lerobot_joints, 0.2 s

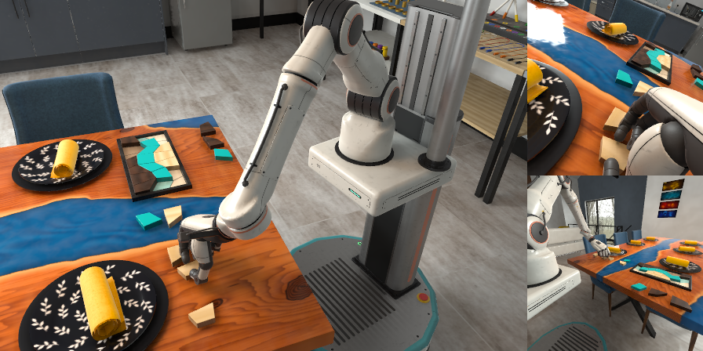R joints -21 41 100 -68 66 137, 655 54 13, 26 -2 -96, -8 -100 0, 16, tips 24 40 155, 25 93 158, 9 62 105, -14 57 94, -30 55 85. Torso joints 505. Base. Camera 897 762 798, -44 -69 -57, -84 54 0
{"j1.pos": -20.6, "j2.pos": 40.7, "j3.pos": 99.9, "j4.pos": -67.8, "j5.pos": 66.0, "j6.pos": 137.2, "grip.pos": 12, "thumb_x.pos": 24.2, "thumb_y.pos": 40.1, "thumb_z.pos": 155.4, "index_x.pos": 24.7, "index_y.pos": 93.1, "index_z.pos": 157.6, "middle_x.pos": 8.9, "middle_y.pos": 61.7, "middle_z.pos": 105.1, "ring_x.pos": -14.1, "ring_y.pos": 57.2, "ring_z.pos": 93.7, "little_x.pos": -30.4, "little_y.pos": 55.2, "little_z.pos": 84.6, "t1.pos": 504.5, "forward.pos": 0.0, "left.pos": 0.0, "turn_left.pos": 0.0}

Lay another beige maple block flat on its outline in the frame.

{"j1.pos": -20.6, "j2.pos": 40.8, "j3.pos": 99.9, "j4.pos": -67.8, "j5.pos": 66.0, "j6.pos": 137.3, "grip.pos": 1, "thumb_x.pos": 24.2, "thumb_y.pos": 46.1, "thumb_z.pos": 152.4, "index_x.pos": 25.7, "index_y.pos": 85.1, "index_z.pos": 153.5, "middle_x.pos": 8.9, "middle_y.pos": 61.7, "middle_z.pos": 101.1, "ring_x.pos": -14.1, "ring_y.pos": 57.2, "ring_z.pos": 89.8, "little_x.pos": -29.4, "little_y.pos": 56.2, "little_z.pos": 80.6, "t1.pos": 504.5, "forward.pos": 0.0, "left.pos": 0.1, "turn_left.pos": 0.0}
